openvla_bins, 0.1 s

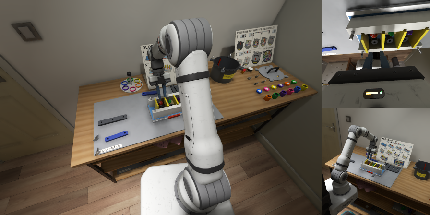R 6 -66 741, 16 91 38, 95 -24 20, 21. Base. Camera 678, 0 -63 -77

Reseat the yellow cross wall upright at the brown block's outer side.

121 130 126 117 129 125 48 128 128 128
